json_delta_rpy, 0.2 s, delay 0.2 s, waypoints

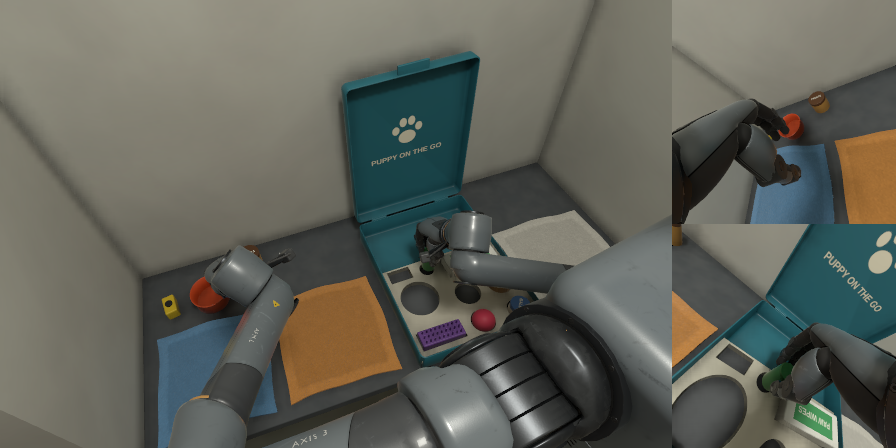R 476 -12 99, 0 0 -100, 99 -14 0, 25, tips 17 25 124, 25 65 125, 6 67 124, -14 42 56. L 526 411 198, 0 2 -100, -96 -29 -1, 51, tips 17 -13 123, 27 -81 125, 6 -81 124, -13 -40 66. Base. Camera 6 382 930, 61 -23 -76, -44 -89 -9

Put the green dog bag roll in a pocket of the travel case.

{"right": {"position": {"x": 0.8, "y": 3.7, "z": -8.8}, "rotation": {"roll": -0.3, "pitch": 0.3, "yaw": -0.3}, "grip": 0.10, "thumb": {"thumb_x": 0.4, "thumb_y": 7.4, "thumb_z": -1.3}, "index": {"index_x": 0.0, "index_y": -3.0, "index_z": -0.8}, "middle": {"middle_x": 0.0, "middle_y": -4.1, "middle_z": -1.3}, "ring": {"ring_x": 0.1, "ring_y": -0.3, "ring_z": 0.4}}, "left": {"position": {"x": -0.7, "y": -0.8, "z": -0.1}, "rotation": {"roll": -0.4, "pitch": 0.0, "yaw": -0.7}, "thumb": {"thumb_x": 0.1, "thumb_y": 0.3, "thumb_z": 0.0}, "index": {"index_x": -0.5, "index_y": 0.8, "index_z": 0.0}, "middle": {"middle_x": 0.0, "middle_y": 0.9, "middle_z": 0.0}, "ring": {"ring_x": -0.1, "ring_y": -0.1, "ring_z": -0.4}}}
